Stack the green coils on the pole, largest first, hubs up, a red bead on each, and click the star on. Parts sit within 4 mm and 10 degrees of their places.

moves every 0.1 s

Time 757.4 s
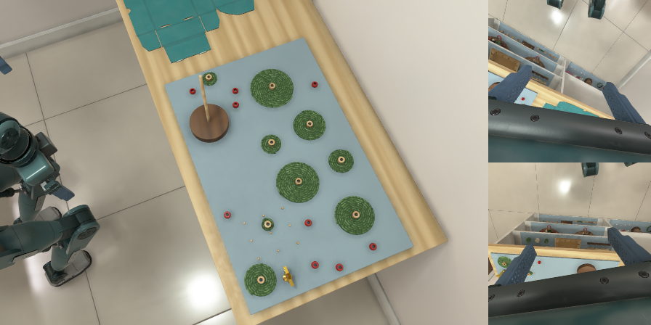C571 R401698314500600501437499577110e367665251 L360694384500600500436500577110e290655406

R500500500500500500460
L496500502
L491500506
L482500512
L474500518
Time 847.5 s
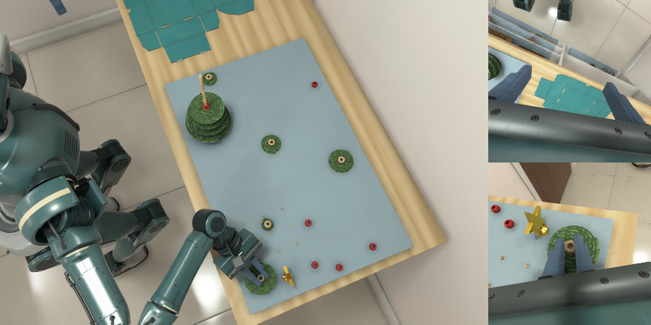C571 R507768267556564448431500427016e439729232 L385694423500600500442500581110e321670447

R490474526500493500500
R487470535500490500500
R486468540500489500500
R485466542500488500500
R485466542500488500500
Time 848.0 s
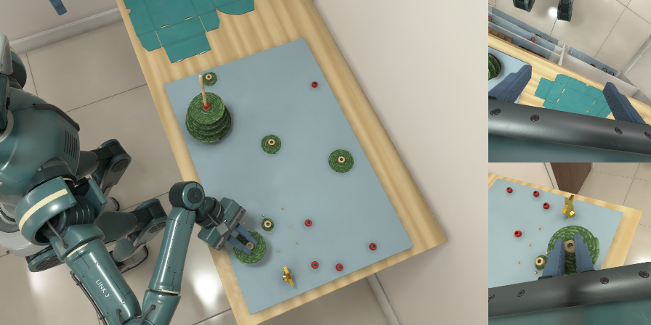C571 R500751287565564459447500415016e445725236 L385694423500600500442500581110e321670447

R485466542500488500500
R486465542500488500500
R487464542500488500500e521470524
R487464541500489500500e518463526
R488463540500489500500e514462526
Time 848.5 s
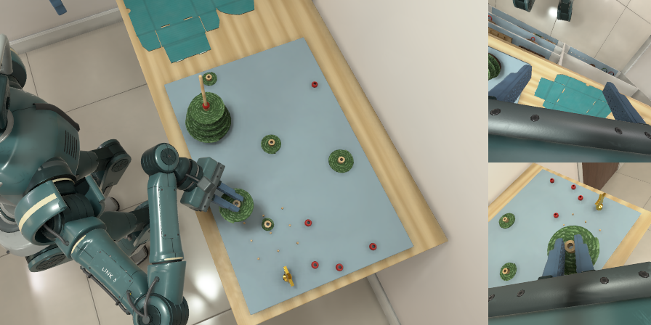C571 R493734307572564472464500407016e457711248 L385694423500600500442500581110e321670447

R488464541500489501500e511462528
R489464542500489500500e504456527
R489464543500489500500e497451527
R489465543500489500500e493454527
R489466544500489500500e495463528
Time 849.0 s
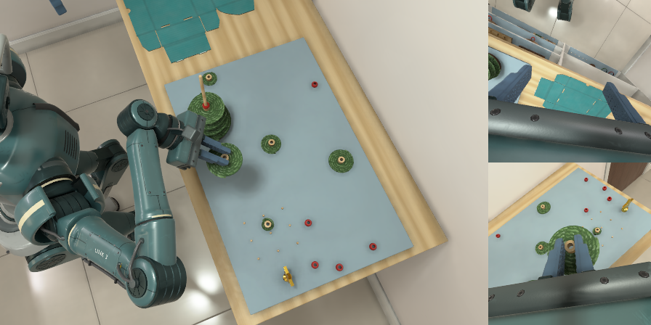C571 R487713331576564488485500401016e458688262 L385694423500600500442500581110e321670447

R488469546501489500500e497470531
R487473548501489500500e498474533
R486478550500488500500e497477535
R485482552500488500500
R484486553500488500500
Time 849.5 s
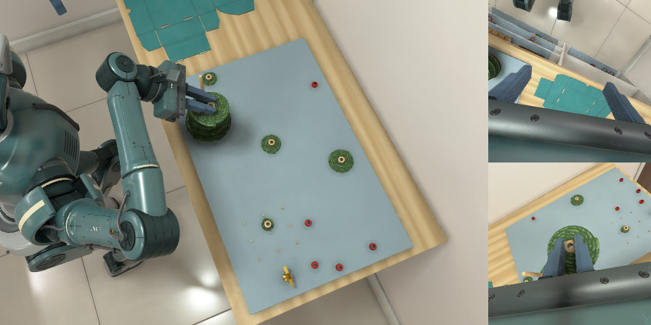C571 R479701357576565504505500400016e456674281 L385694423500600500442500581110e321670447

R484491552500489500500
R486497546501490500500
R488501538501492500500
R493505523500495499500
R497509510500497499500e499499506
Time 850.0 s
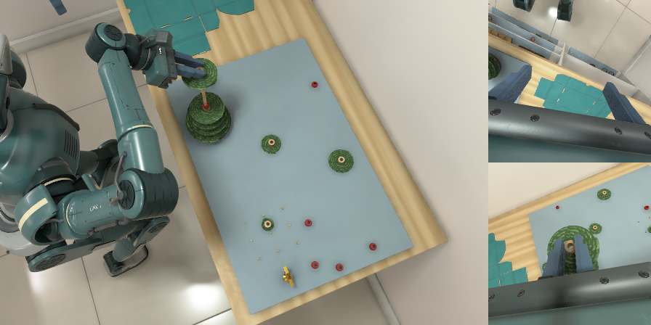C571 R473700376575564514519500402016e455670297 L385694423500600500442500581110e321670447

R500510502
R500508500
R500507500
R500506500
R500504499
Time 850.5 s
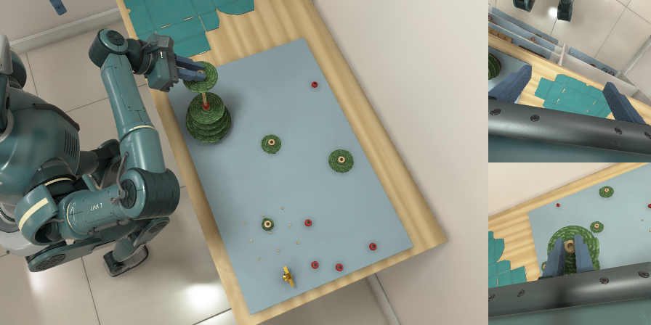C571 R473704376575564515519500402016e456671297 L385694423500600500442500581110e321670447

hold
hold
hold
R500507500
R500516500
R500531500
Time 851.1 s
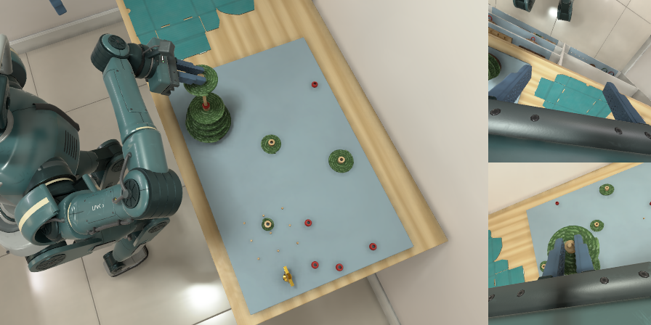C571 R473709376576564515519500402016e457672297 L385694423500600500442500581110e321670447

R500543500
R500551500e511513509
R500551500e510513511
R500542500
R500532500500500501500
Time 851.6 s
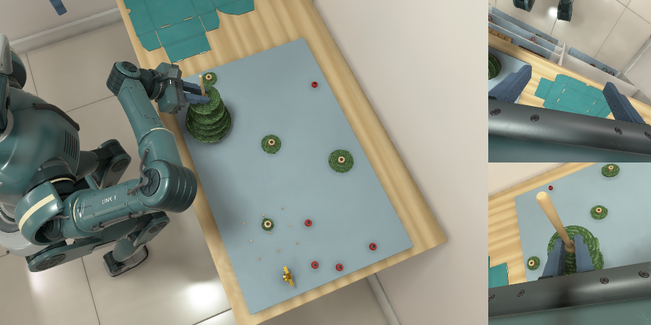C571 R474733376576564515519500402016e462679302 L385694423500600500442500581110e321670447

R500521500
R500513500
R500507500
R500503500500500500518
R500501500
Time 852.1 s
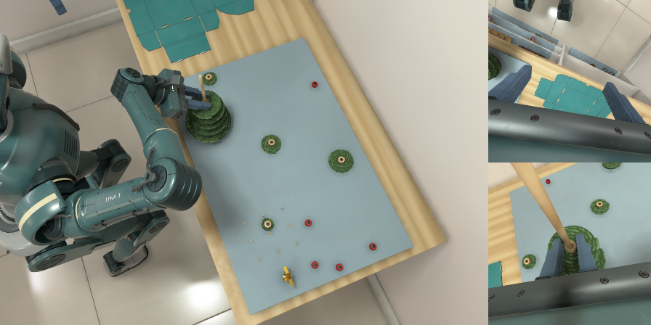C571 R474738376575564515519500402026e464682304 L385694423500600500442500581110e321670447

hold
hold
hold
hold
R493497499
R486494496
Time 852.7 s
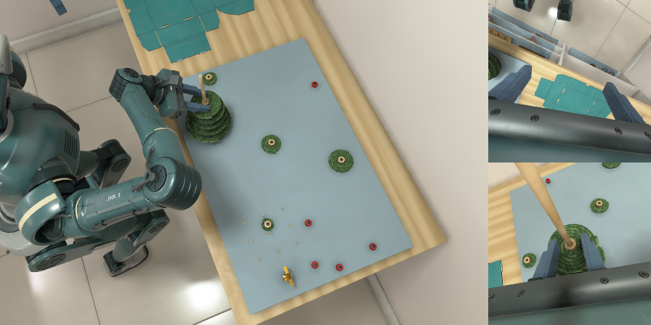C571 R472737376575564515519500402034e464681304 L385694423500600500442500581110e321670447

R483492492500499500500
R487492486500497500500
R498494478500495500500e499498471
R510497472500493500500
R525501470500492500500
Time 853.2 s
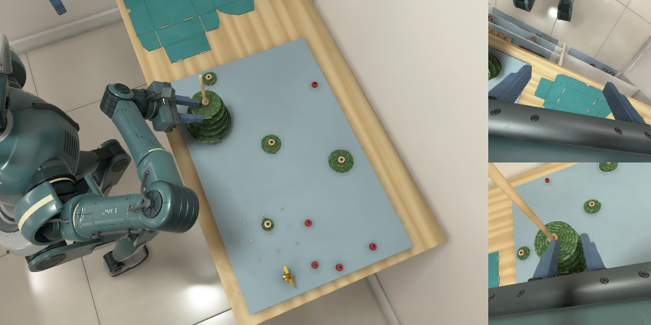C571 R471735366574564521527500404034e463680293 L385694423500600499442500581110e321670447

R538504470500491500500
R547508477500491500500
R551511486500492500500e498530456
R552513499500494500500e500522478
R552513509500495499500e504515496
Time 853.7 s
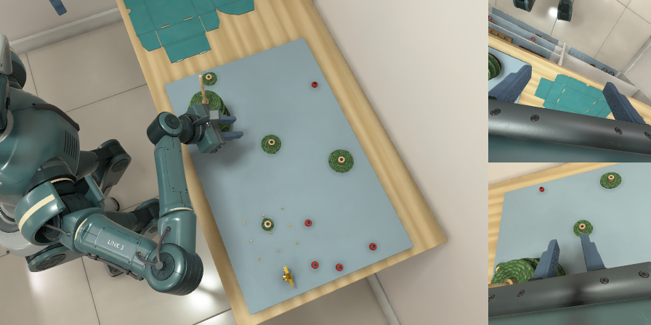C571 R496740358570564531540501408034e464696267 L385694422500600499442500581110e321670447

R551514518
R549515524500498500500
R545516530500498500500
R543515534e512501536
R540516537e512502544
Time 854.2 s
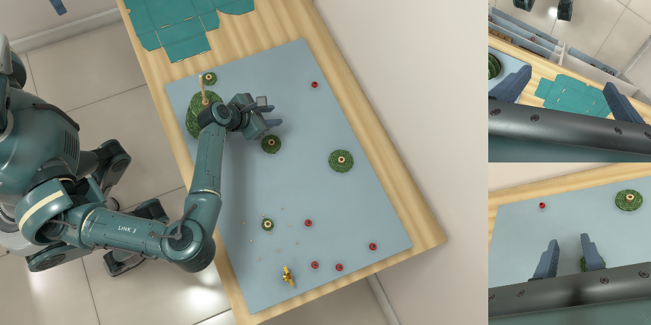C571 R521748372569564533543500410034e470699279 L385694422500600500442500581110e321670447

R538516539e511506546
R537517541e509509548
R535516543501499500500e506511549
R533517544
R532517545
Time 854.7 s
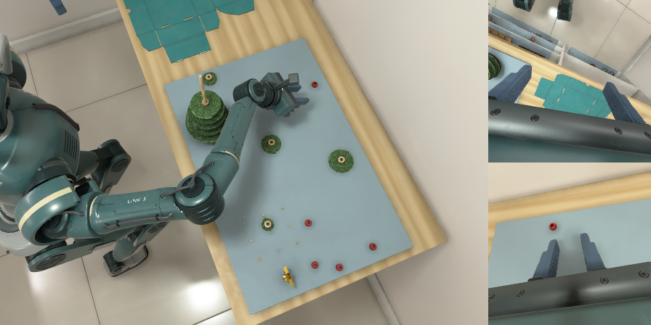C571 R540756392569564533544500410034e474704303 L385694423500600500442500581110e321670447

R530517544
R527515541
R520512533
R512508524
R505504514
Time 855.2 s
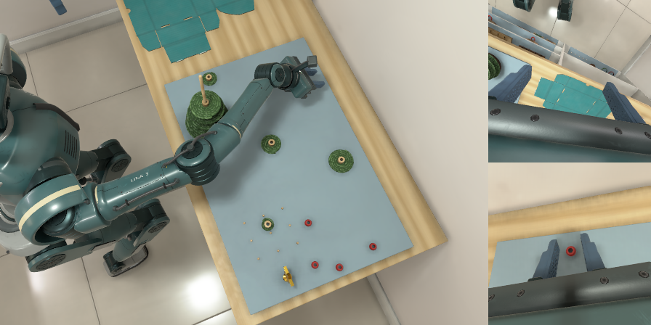C571 R552762407569564534544500410034e471717327 L385694423500600500442500581110e321670447

hold
hold
hold
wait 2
R499500501
hold
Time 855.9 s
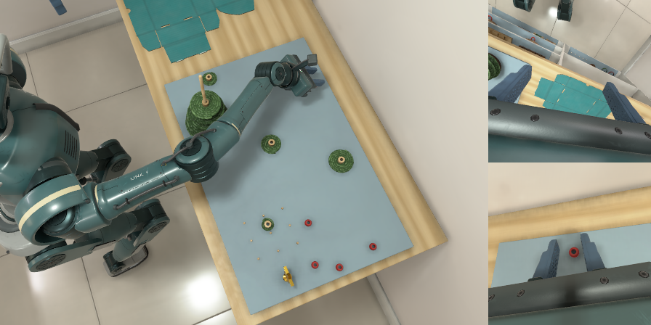C571 R551762408569564534544500410034e470718329 L385694423500600500442500581110e321670447

hold
hold
R500505500500500500494
R500511500
R500516500
R500516500
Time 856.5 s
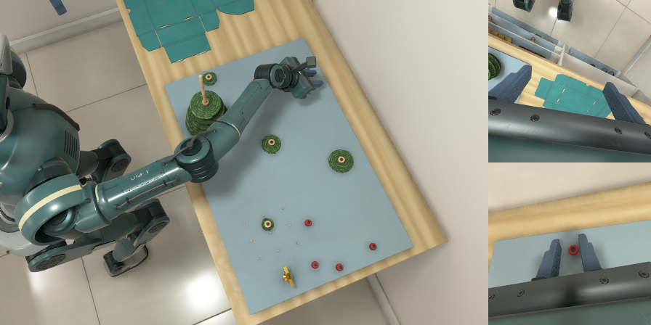C571 R551766408569564534544500410028e470720330 L385694423500600500442500581110e321670447

R500513500
R500509500
R500505500
R500503500
hold
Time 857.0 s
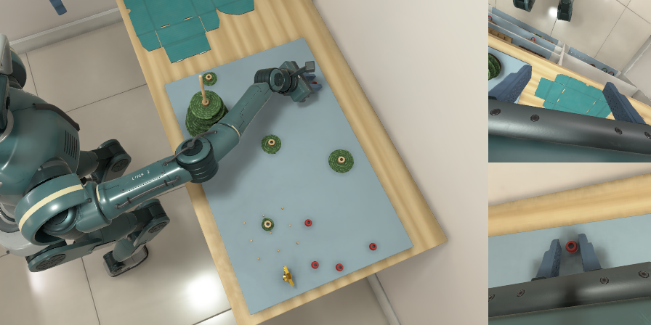C571 R551771408569564534544500410028e470722330 L385694423500600500442500581110e321670447

hold
R500500501500500500472
hold
R500500500
hold
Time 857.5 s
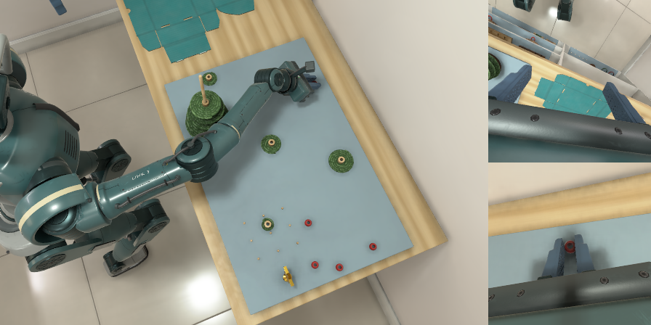C571 R551771409569564534544500410017e470722331 L385694423500600500442500581110e321670447

hold
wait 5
R501500499
hold
R500500500
hold
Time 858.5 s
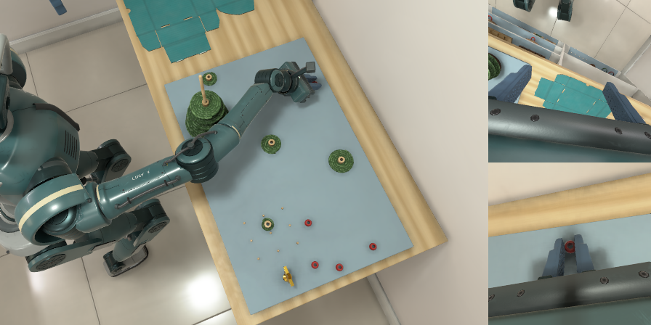C571 R552771408569564534544500410017e470722330 L385694423500600500442500581110e321670447

R499496500
R498490499
R493480495
R485470491
R479461486e506463471
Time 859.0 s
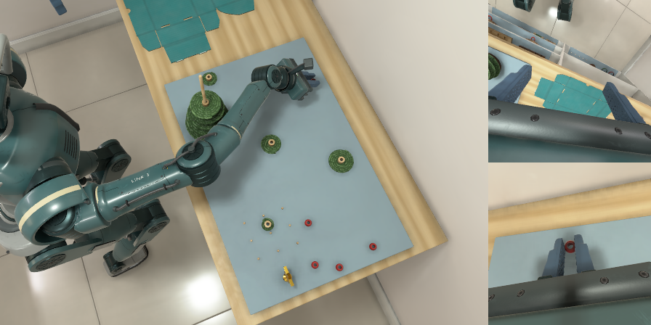C571 R548763406569563534544500410017e471716325 L385694423500600499442500581110e321670447

R474457484
R472455483499501501500
R471455484499502501500
R470455485500502500500
R470456485500503500500
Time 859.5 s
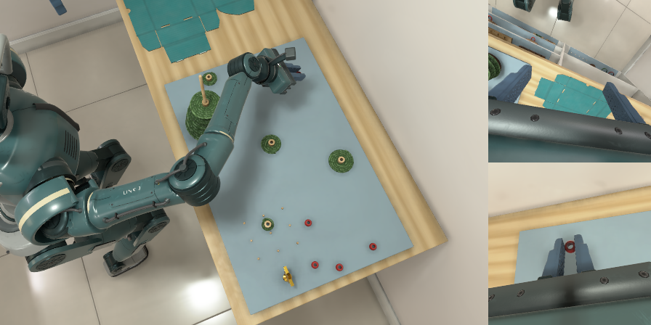C571 R534740398570564533542500409017e471698310 L385694423500600499442500581110e321670447

R469456486500504500500
R468456487500505501500e489472487
R465458487500506501500e487472490
R462461487499506501500e486474491
R459465486499506500500e486476492
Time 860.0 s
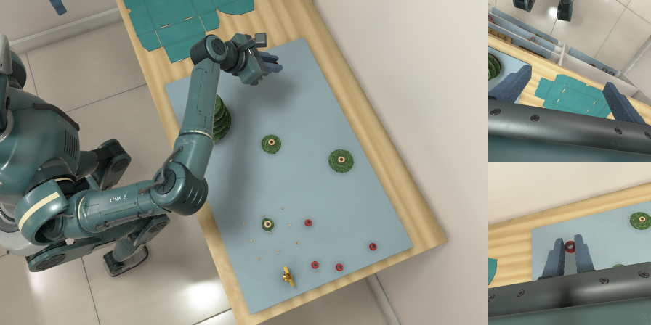C571 R516718391572564527534501406017e466684302 L385694423500600499442500581110e321670447

R456469485500506500500e486477492
R454473484500506500500e485479492
R452477484500506501500e485480493
R450481483499506501500e485481494
R449484483499505501500e484481494
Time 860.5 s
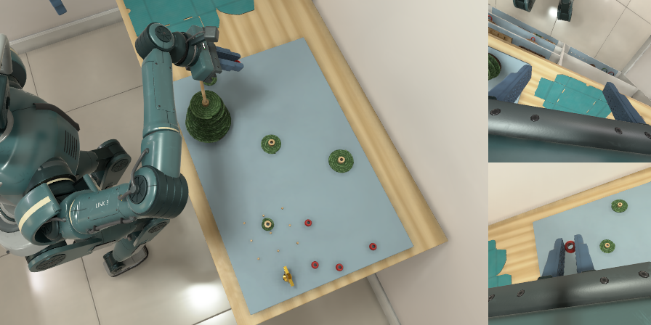C571 R492705383575564519524501403017e458673298 L385694423500600499442500581110e321670447

R453488483500504500500
R459492486500504500500
R470498490
R484505495
R494509498
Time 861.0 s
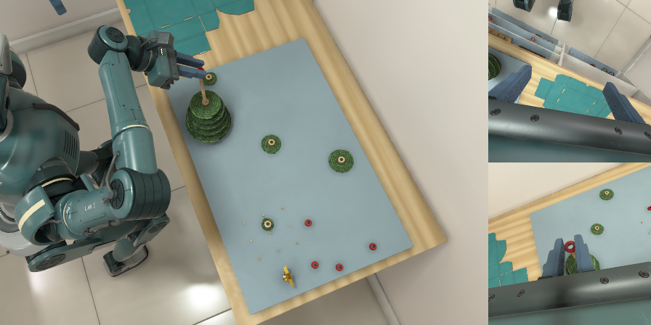C571 R474702376576564515519500402017e453668296 L385694423500600499442500581110e321670447

R499509500
R500508500
R500507500
R500506500
hold
